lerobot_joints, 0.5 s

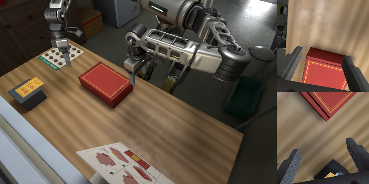R joints 109 41 -117 88 -73 61 -120, 536 -187 162, 17 20 -96, 30 92 25, 80. L joints 101 45 -93 117 103 -91 -8, 365 150 195, -7 -1 -100, 98 18 -7, 70. Torso joints 381. Base. Camera 687 496 699, -41 -45 -79, -74 67 1
{"right_j1.pos": 109.0, "right_j2.pos": 40.6, "right_j3.pos": -117.0, "right_j4.pos": 87.7, "right_j5.pos": -72.5, "right_j6.pos": 61.5, "right_j7.pos": -120.0, "right_grip.pos": 72, "left_j1.pos": 100.8, "left_j2.pos": 45.5, "left_j3.pos": -92.8, "left_j4.pos": 117.1, "left_j5.pos": 102.8, "left_j6.pos": -91.3, "left_j7.pos": -8.2, "left_grip.pos": 64, "t1.pos": 381.3, "forward.pos": 0.0, "left.pos": 0.0, "turn_left.pos": 0.0}

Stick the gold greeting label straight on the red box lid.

{"right_j1.pos": 105.0, "right_j2.pos": 40.1, "right_j3.pos": -117.7, "right_j4.pos": 77.9, "right_j5.pos": -76.3, "right_j6.pos": 45.2, "right_j7.pos": -101.7, "right_grip.pos": 72, "left_j1.pos": 101.4, "left_j2.pos": 52.0, "left_j3.pos": -92.4, "left_j4.pos": 118.0, "left_j5.pos": 103.1, "left_j6.pos": -93.5, "left_j7.pos": -13.5, "left_grip.pos": 64, "t1.pos": 382.6, "forward.pos": -0.1, "left.pos": 0.0, "turn_left.pos": 0.0}
